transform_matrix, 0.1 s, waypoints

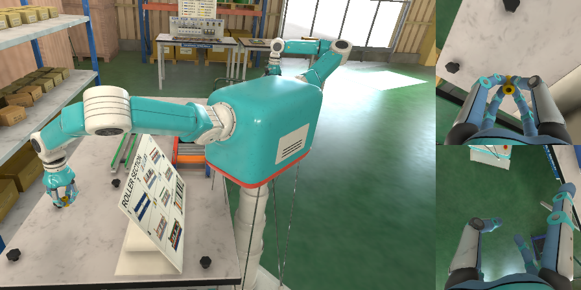R 276 -421 1140, 1 0 -100, 84 -54 1, 32, tips 0 -23 123, 92 0 112, 0 23 123, -94 0 111. L 268 647 976, 0 0 -100, 70 -71 0, 12, tips 0 14 123, 14 0 123, 0 -12 122, -12 0 123. Base. Camera -523 806 1586, 60 -63 -49, -70 -71 6
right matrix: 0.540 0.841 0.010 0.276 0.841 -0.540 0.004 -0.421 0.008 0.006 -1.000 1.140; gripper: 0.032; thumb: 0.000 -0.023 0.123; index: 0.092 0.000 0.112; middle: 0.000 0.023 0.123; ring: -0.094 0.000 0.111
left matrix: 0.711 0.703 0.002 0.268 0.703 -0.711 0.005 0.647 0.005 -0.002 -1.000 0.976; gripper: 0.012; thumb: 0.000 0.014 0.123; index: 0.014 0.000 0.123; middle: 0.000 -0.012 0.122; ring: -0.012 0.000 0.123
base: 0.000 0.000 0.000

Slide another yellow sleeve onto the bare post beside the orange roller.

right matrix: 0.540 0.841 0.009 0.277 0.841 -0.541 0.004 -0.421 0.008 0.006 -1.000 1.140; thumb: 0.000 -0.022 0.123; index: 0.096 0.000 0.108; ring: -0.097 0.000 0.108
left matrix: 0.722 0.692 0.003 0.307 0.692 -0.722 -0.006 0.579 -0.002 0.007 -1.000 0.985; gripper: 0.001; thumb: 0.000 0.002 0.116; index: -0.003 0.002 0.113; middle: 0.000 0.003 0.114; ring: 0.005 0.002 0.113
base: 0.000 0.000 -0.001
